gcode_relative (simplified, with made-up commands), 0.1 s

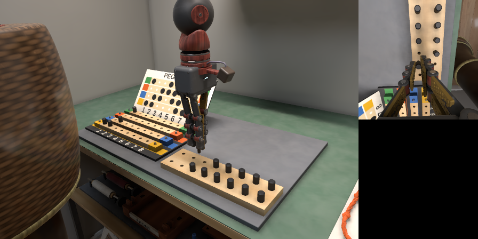R 315 -342 86, 0 -1 -100, -96 27 0, 11. Camera -222 -579 386, 81 43 -39, 45 -89 -6

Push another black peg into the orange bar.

G91 G1 X10.7 Y21.2 Z1.4 A0.0 B0.0 C0.0 S0.4
